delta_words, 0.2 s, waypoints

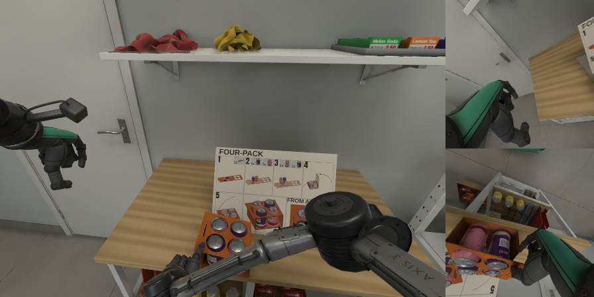R -66 536 337, 32 17 93, -35 93 -5, 20, tips 16 23 123, 16 71 125, 6 45 63, -10 43 56, -22 42 51. L -315 264 336, 0 100 -1, 21 -1 -98, 37, tips 15 -11 112, 15 -82 113, 6 -43 74, -10 -41 66, -21 -39 59. Base. Camera 1468, 0 50 87, 100 0 0

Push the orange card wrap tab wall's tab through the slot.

R down 1 near 1 tipnear 3 tipright 2 close 2t500501500i500499500m500500500r500500500l500500500 L right 0 open 1t499500499i500500500m500500500r500500500l500500500 B500500500
